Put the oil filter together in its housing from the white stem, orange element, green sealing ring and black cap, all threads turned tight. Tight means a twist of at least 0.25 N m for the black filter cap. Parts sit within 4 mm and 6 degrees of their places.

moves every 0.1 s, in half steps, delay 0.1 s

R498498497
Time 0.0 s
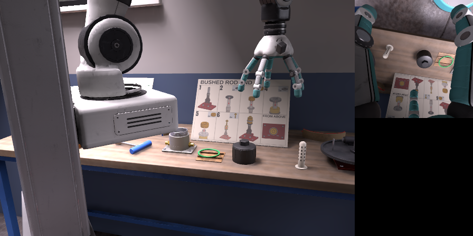C515 R566537458500600500453500589158t500410647i585472647m553573647r447573647l415472647e489418422

R502502499t500504500i496501500m498497500r502497500l504501500
R506506501t500507500i493502500m496494500r504494500l507502500
R512512506500498500500t500510500i491503500m494492500r506492500l509503500
R520520513500496500500t500510500i490503500m494492500r506492500l510503500
R526528518502494499500t500509500i490503500m494491500r506491500l510503500
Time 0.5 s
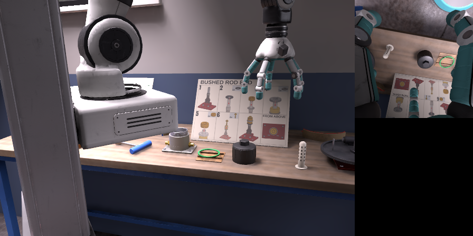C515 R567538459500600500453500588149t500417647i579474647m549567647r451567647l421474647e491419423

R533536520502492499500t500506500i490504500m494491500r506491500l510504500
R539540526500490500500t500505500i490504500m494491500r506491500l510504500
R542544529500490500500t500505500i490504500m493491500r507491500l510504500
R543546530502490499500t500507500i490503500m493491500r507491500l510503500
R544546529502490499500t500508500i489503500m493491500r507491500l511503500
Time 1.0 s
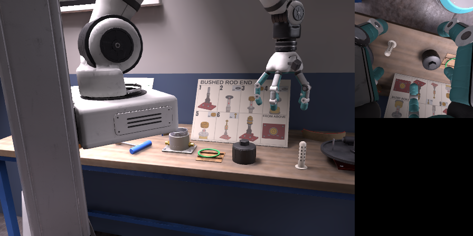C515 R578550467499600500446500584117t500429647i562480647m538552647r462552647l438480647e503426430

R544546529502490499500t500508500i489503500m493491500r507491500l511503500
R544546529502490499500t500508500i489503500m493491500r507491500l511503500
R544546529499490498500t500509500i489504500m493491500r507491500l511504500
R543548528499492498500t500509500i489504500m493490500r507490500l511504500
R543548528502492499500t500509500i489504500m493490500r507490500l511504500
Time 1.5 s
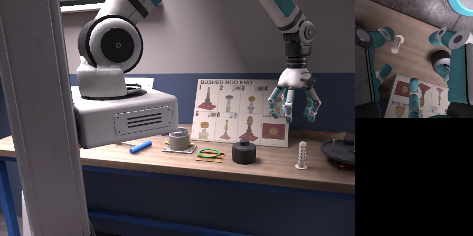C515 R591563475500600499438500578087t500442647i547485647m528539647r472539647l453485647e517438438

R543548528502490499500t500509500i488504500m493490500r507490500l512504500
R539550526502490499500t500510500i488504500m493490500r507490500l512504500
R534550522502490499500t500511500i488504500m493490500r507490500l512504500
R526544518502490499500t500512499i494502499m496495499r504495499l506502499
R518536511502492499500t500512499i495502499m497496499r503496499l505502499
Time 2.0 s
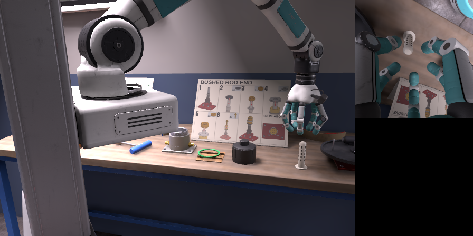C515 R601577483499600500431500573054t500458647i530490647m518525647r482525647l470490647e528453444

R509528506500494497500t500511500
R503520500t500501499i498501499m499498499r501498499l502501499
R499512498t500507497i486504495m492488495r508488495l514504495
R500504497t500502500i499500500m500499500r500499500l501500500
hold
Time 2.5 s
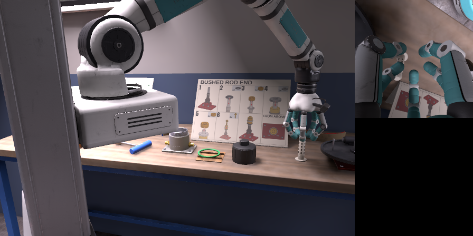C515 R603583484500600500429500570034t500469645i522493644m513518644r487518644l478493644e531459446

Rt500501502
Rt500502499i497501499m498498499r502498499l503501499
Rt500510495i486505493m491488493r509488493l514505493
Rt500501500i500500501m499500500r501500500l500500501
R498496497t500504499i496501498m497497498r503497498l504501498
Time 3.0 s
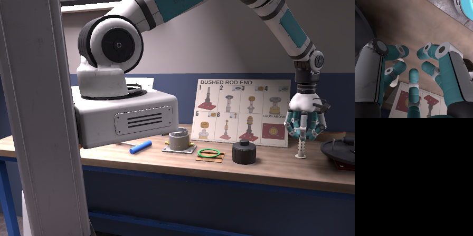C515 R603583484500600500429500570025t500476644i518495643m511515643r489515643l482495643e531459446

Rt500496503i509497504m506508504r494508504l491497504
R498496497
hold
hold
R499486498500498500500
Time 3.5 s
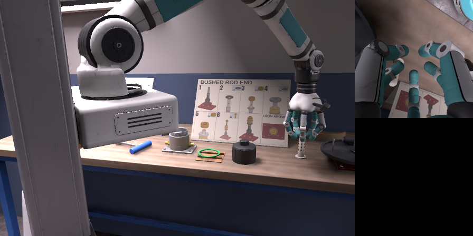C515 R603583484500600500429500570037t500473646i525492646m516522646r484522646l475492646e531459446

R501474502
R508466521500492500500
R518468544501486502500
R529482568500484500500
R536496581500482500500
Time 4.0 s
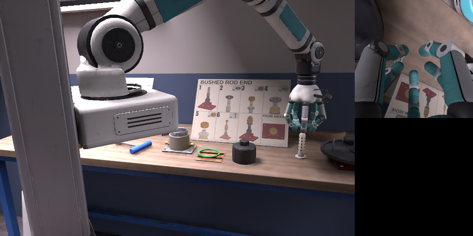C515 R606576491500600500424500565038t500473647i525492646m516522646r484522646l475492646e530459447

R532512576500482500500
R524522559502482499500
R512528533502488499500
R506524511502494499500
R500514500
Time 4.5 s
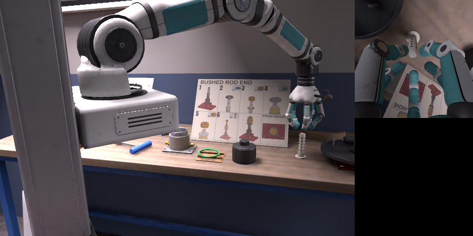C515 R613582507500600499415500553038t500473647i525492646m516522646r484522646l475492646e534477456

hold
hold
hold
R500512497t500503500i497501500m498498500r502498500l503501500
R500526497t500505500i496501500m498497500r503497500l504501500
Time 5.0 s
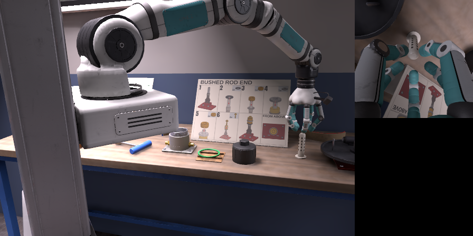C515 R613583507500600500415500553038t500473647i525492646m516522646r484522646l475492646e534479456

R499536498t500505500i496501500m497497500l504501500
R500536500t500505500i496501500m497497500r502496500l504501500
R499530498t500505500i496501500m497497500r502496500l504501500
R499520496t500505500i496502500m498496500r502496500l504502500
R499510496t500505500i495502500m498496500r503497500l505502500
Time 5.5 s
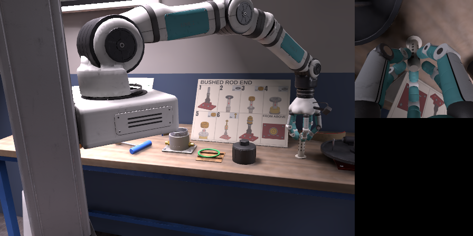C515 R613592507500600500415500553026t500480647i520493647m512518646r487517646l480493647e535485457

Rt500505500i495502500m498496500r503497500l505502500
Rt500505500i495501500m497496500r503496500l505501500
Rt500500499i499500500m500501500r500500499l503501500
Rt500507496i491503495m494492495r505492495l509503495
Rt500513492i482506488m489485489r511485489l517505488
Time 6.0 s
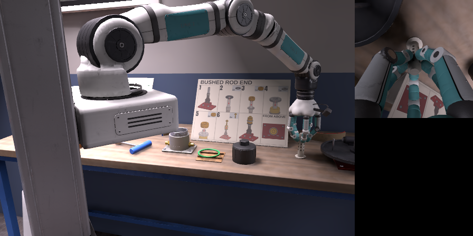C515 R613593507500600500415500553019t500484648i517495648m511515647r489515647l484495648e535486457

R499494498t500518489i476508483m485480484r514480485l523507483
R499482498t500516490m486480485l522507485
R498468497500498500500i478507485r514482486
R496444498500496500500
R492424499500496500500m487480485
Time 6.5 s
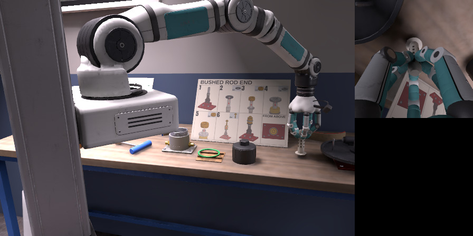C515 R613589507500600500415500552016t500486646i515496646m510514646r490514646l486495646e535484457

R475408504500496500500
R456408508500494500500
R433422518500494500500
R414444522500494503500
R402468526500494503500
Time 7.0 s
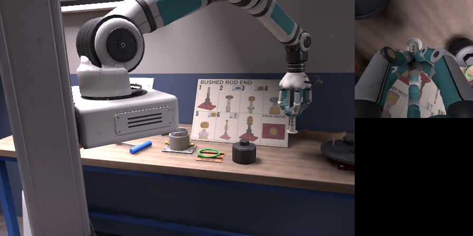C515 R602568511501600500412501548016t500486646i515495646m510514646r490514646l486495646e527464456

R398486527500494500500
R395494526500494500500
R395496526500494503500
R395496526500494503500
R396496528500494500500
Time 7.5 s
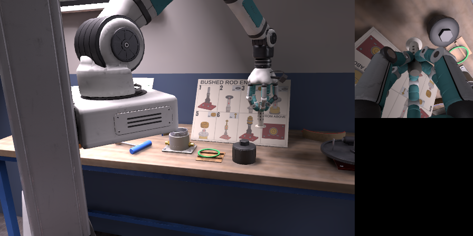C515 R574565518500600500410500543016t500486646i515495646m510514646r490514646l486495646e513448458

R395496526500494500500t500515491m488480485l521508486
R395498526501494502500
R396498528501494502500
R396496528
R393496527500496500500
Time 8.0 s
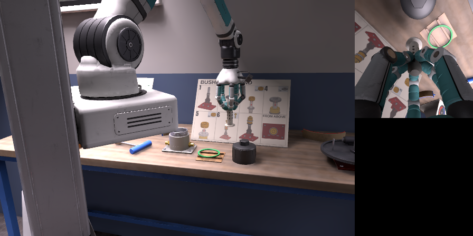C515 R546565526501600500407501538016t500486646i515495646m510514646r490514646l486496646e500440460

R393496527500494500500
R396496528500494503500
R398498527500494503500
R396500528
R396502528
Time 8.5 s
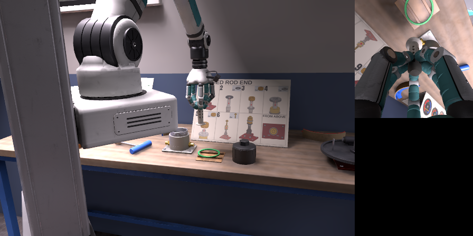C515 R518564534500600500406501533016t500486646i515495646m510514646r490514646l486496646e487436463

R407510522
R423520518
R453538510
R478550504
R493546500
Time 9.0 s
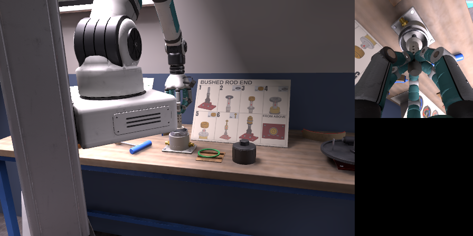C515 R498571540500600499406500533016t500486646i515495646m510514646r490514646l486496646e478437468

R499534498i478508485m487479485r515483486
R500518497
hold
hold
hold
R500506497
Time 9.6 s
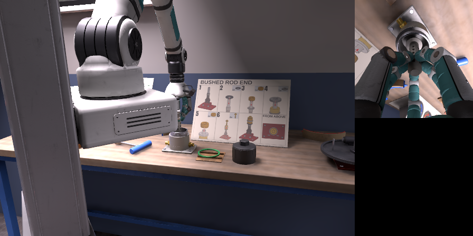C515 R498578540500600500406500533016t500486646i515495646m510514646r490514646l486496646e479441472

R502514496501500502500
R502518496
R500516497
R499514496
R499514496
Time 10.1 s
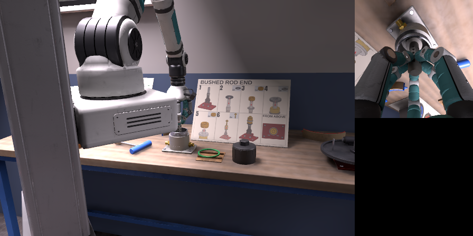C515 R498581540499600500406499533016t500486646i515495646m510514646r490514646l486496646e480443474

R500512497
R499512498
R499510498
R498506497
hold
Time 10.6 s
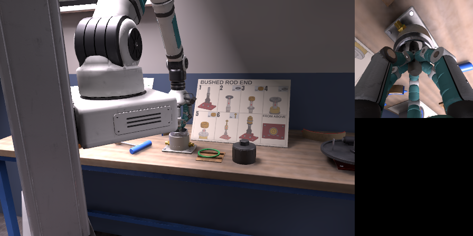C515 R498585540499600500406499533016t500486646i515495646m510514646r490514646l486496646e481445475

hold
R500498497
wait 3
Rt500507496i488505493m493489493r508491494l511504494
R499496498t500499500i499500500m500499500r500499500l501500500
R499494498i501500500m500501500r500501500l499500500
Rr500501500
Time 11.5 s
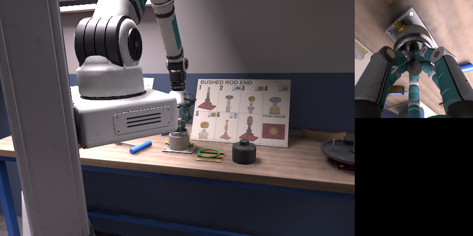C515 R498586540499600500406499533019t500484646i516495647m511515647r490515646l485495647e481445476

R499494496t500500499i500500499m500500499r500501499l500500499
R499496496t500499499i501500499m501500499l499500499
Rt500495499i504499499m503503499r497504499l495498499
Rt500493500i506498500m504505500r496505500l494498500
Rt500494501m503504501
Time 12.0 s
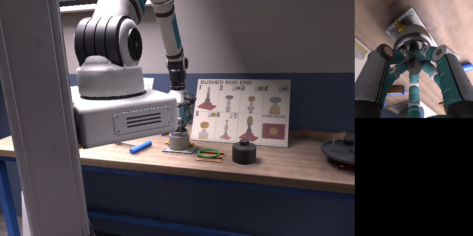C515 R498585540499600500406499533025t500481645i519494646m513517646r488517645l482494645e481445475

Ri503499501m501502501r498502501
R499486498t500495501i504498501m502503501r498503501l495498501
R498470501t500492501i507498501m503505500r496505501l493497501
R484456502t500490500i510497500m505508500r494508500l490496500
R464450502t500489500i511496500m507509500r493509500l489496500
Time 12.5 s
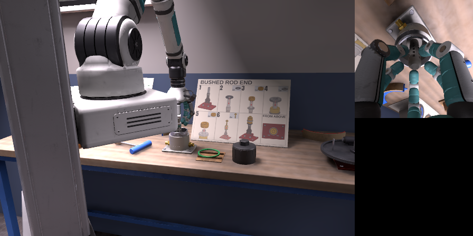C515 R498581540499600500406499533041t500471647i526492647m517523647r483523647l474491647e480444474

R436462505t500489500i511496500m507510500r493510500l489496500
R410482510t500489500i511496500m507510500r493510500l488496500
R394496515t500492500i509497500m505507500
R392500516500498500500t500495500
R394502515500496500500
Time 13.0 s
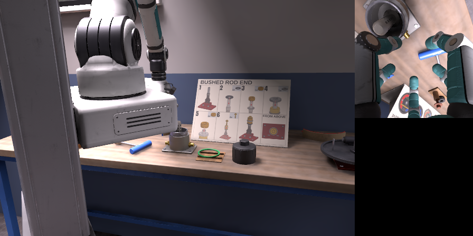C515 R476575543500600500406500533072t500456647i541486647m526536647r474536646l458486646e470439472

R394502515501494502500
R395502516501492502500
R395502516500492500500
R394504515500492500500
R394504515501492502500
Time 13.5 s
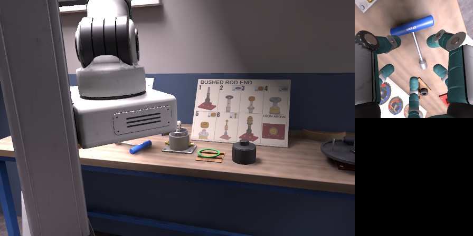C515 R448577548500600500404500527074t500455647i543486647m526537647r473537646l457486646e457442475

R395502514501492502500
R395502514500492500500
R395502516500492500500
R395504516501492502500
R396504515501492502500
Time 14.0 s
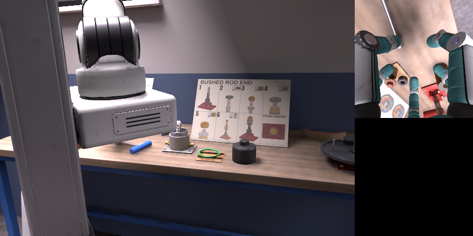C515 R419578553501600500402501520074t500455647i543486647m526537647r473537646l457486646e443448478

R396502515501494502500
R395504516501494502500
R396508515498492501500
R405514514500492500500
R418520511501492502500
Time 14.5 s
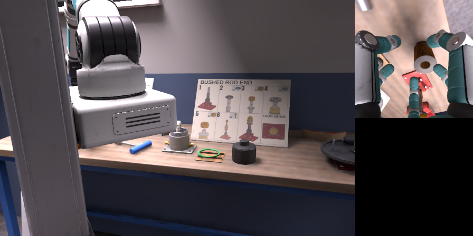C515 R391580557501600499401501513074t500455647i543486647m526537647r473537646l457486646e429459480

R443526508501494502500
R472528503501496502500
R493520500
hold
hold
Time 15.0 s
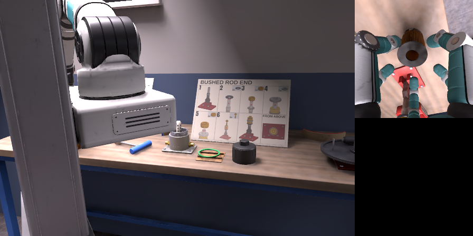C515 R380586559500600500400500509074t500455647i543486647m526537647r473537646l457486646e422469482

hold
R502498499
R502500499
R504506499
R506514498
R506522498
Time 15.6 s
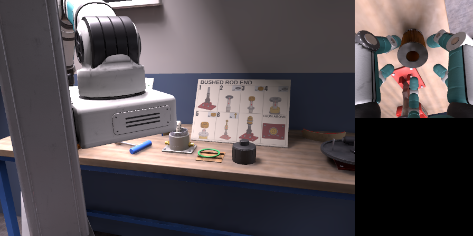C515 R380587559500600500400500509074t500455647i543486647m526537647r473537646l457486646e422470482

R504526499
R503524500
R502520499
R502514499
R502508496
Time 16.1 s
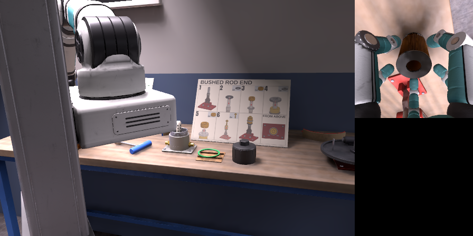C515 R381594559500600500400500509074t500455647i543486647m526537647r473537646l457486646e422474484

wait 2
R502498499
hold
Rt500502500i498501500m499498500r501499500l502501500
Rt500505500i495502500m497496500r503496500l504502500
Rt500505500m497496500
Rt500505500i495502500m497496500r503496500l504501500
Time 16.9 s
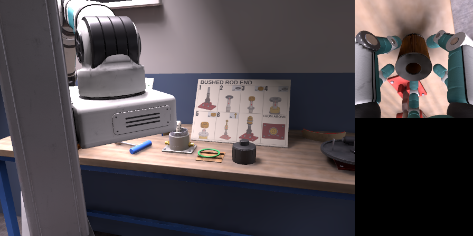C515 R381595559500600500400500509071t500457647i542487647m526535647r474536646l458486646e422475484

Rt500505500i495502500m497496500r503496500l504501500
Rt500505500i495501500m497496500r502496500l504501500
Rt500505500i495501500m497496500r502496500l504501500
Rt500505500i495501500m497496500r503496500l504501500
Rt500505500i495502500m497496500l504501500
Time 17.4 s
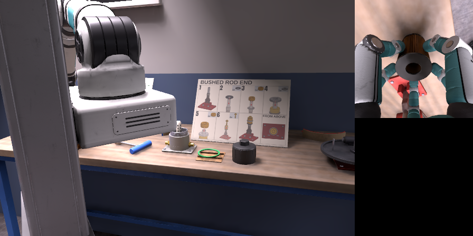C515 R381595559500600500400500509056t500464647i534489647m521529647r478530646l464488646e422475484

Rt500501500i499500500m499498500r500501500l504502500
Rt500500499m500500499r500501500l504502500
Rt500508497i489503496m494491496r506492497l508503497
Rt500520492i474509488m484478488r516478489l523507490
Rt500529485i462512476m477468477r523468478l535511478
Rt500530484i460513474m476466475r524467476l537512476
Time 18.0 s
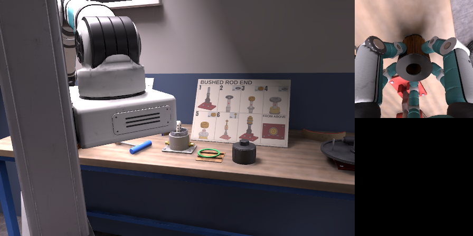C515 R381595559500600500400500509051t500468646i531490647m519527646r480528646l468490646e422475484

hold
Rt500529484i461511475
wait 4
R504498499
hold
hold
R502496499
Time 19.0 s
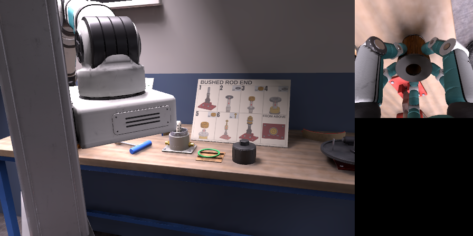C515 R381595559500600500400500509049t500469646i531491646m518527646r480528646l469490646e422475484

R502484499
R502468499500498500500
R505444496
R509422496500496500500
R525408494500494500500
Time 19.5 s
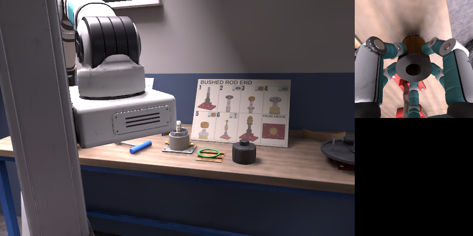C515 R382586559500600500400500508049t500469646i531491646m518527646r480528646l469490646e423470483

R542406493500494500500i461510475m478466475r524468476l536513476
R564418489500494500500
R585438484499494498500
R600460483499494498500
R604474482498494501500
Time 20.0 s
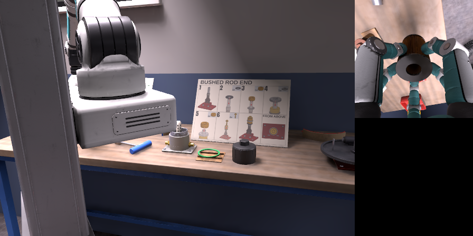C515 R398566556500600501400500503049t500469646i531491646m519526646r481528646l469490646e432452476

R606482481498494501500
R608486481499494498500
R608486481500494497500
R607486480
R607486480500496500500
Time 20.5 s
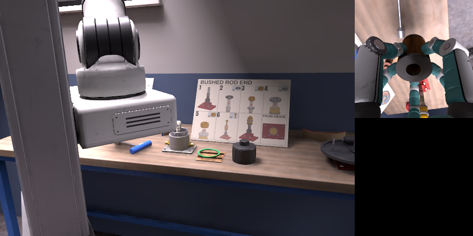C515 R426562552500600500400500497049t500469646i531491646m519526646r481528646l469490646e445440472

R607488480499494498500
R607486483499494498500
R606486481500494500500
R606486481500494500500
R607486480499494498500
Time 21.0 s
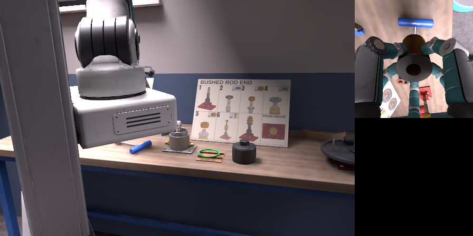C515 R455559547499600500400499492049t500469646i531491646m519526646r481528646l469490646e458434467

R607488480499494498500
R606488481500494500500
R604488479502494499500
R604492479500494497500
R594500482499494498500
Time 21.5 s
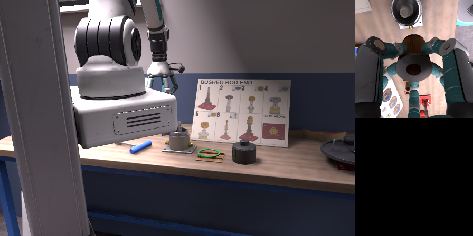C515 R484556543500600500401500486049t500469646i531491646m519526646r481528646l469490646e470431463

R576510485
R547518490502498499500
R522520493502498499500i461510475r522467476
R506512495
hold
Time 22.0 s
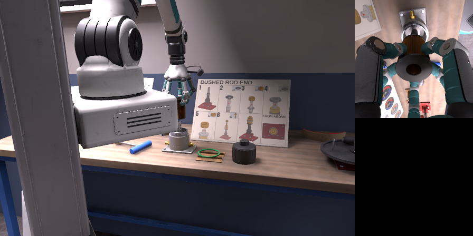C515 R499561541499600500401500483049t500468646i531491646m519526646r481528646l469490646e477433464

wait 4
R498498497
hold
R498498497
hold
hold
R496506495
R495514494
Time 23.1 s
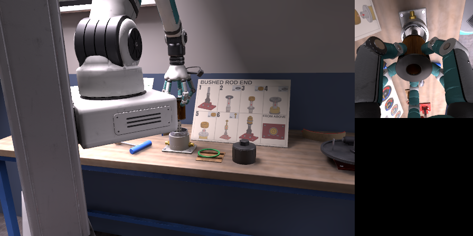C515 R498561541500600500401500483049t500468646i531491646m519526646r481528646l469490646e477433464

R495518494
R498520497
R499528498
R500538497
R500550497
